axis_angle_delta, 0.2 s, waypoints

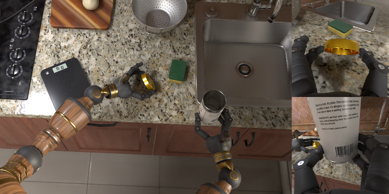R 778 72 174, 50 87 0, 87 -50 0, 70, tips 0 -44 145, 23 43 147, 0 44 147, -23 19 143. L 738 362 46, 90 -29 -33, -31 -95 0, 79, tips 0 52 145, 23 -77 145, 0 -45 147, -23 -78 145. Camera 283 -82 1379, 28 27 -92, 73 -68 2

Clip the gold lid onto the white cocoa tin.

right position: -0.1 0.0 0.1; rotation: 0.29 -0.82 -0.49 0.1; gripper: 5.5; thumb: 0.0 3.2 -0.7; index: 0.0 -2.7 -0.5; middle: 0.0 -2.7 -0.4; ring: 0.0 0.0 0.0
left position: -1.1 0.3 -0.3; rotation: -0.36 -0.81 -0.46 0.1; gripper: 6.4; thumb: 0.0 -0.8 0.1; middle: 0.0 1.2 -0.1; ring: 0.0 0.0 0.0
